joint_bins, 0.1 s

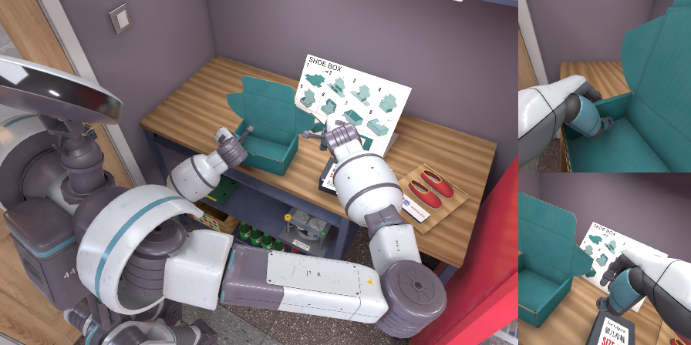R joints 83 63 -74 112 57 -40 46, 726 -201 1052, 14 31 -94, 94 26 23, 28, tips 21 34 153, 30 82 155, 5 82 155. L joints 28 7 -28 110 -42 -100 115, 676 162 889, 63 4 -77, -3 -100 -7, 2, tips 29 -49 151, 30 -73 154, 6 -68 153. Torso joints 524. Base. Camera -82 -587 1953, 49 42 -77, 60 -80 -6

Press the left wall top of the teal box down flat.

129 132 129 126 124 122 138 72 128 125 128 128 131 128 128 131 128 131 125 126 125 128 128 127 0 128 128 128 128 128 128 128 128 128 127 128 128 128
